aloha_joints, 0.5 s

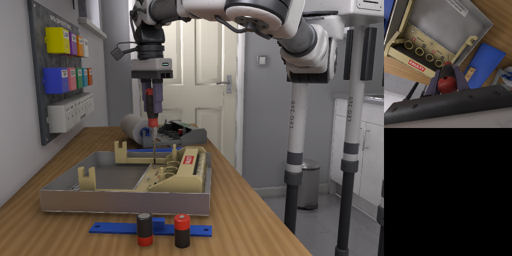R joints -35 104 79 122 72 91 -105, 584 -186 181, -1 0 -100, 28 -96 0, 31. Torso joints 673. Base. Camera 861 565 278, -45 -87 -19, -89 46 -1
[-0.617, 1.812, 1.385, 2.135, 1.255, 1.593, -1.828, 0.28, 0.673, 0.000, 0.000, 0.000]

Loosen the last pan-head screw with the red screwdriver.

[-0.597, 1.701, 1.329, 2.138, 1.321, 1.702, -0.704, 0.19, 0.673, 0.000, 0.000, 0.000]
